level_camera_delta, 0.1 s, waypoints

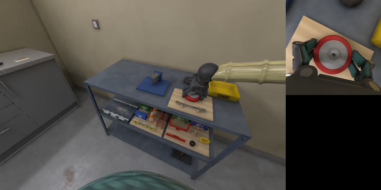R 324 439 518, 10 92 37, 96 0 -27, 98. Camera 466, 0 64 77, 100 0 0

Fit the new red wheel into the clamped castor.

R487471501500499500490
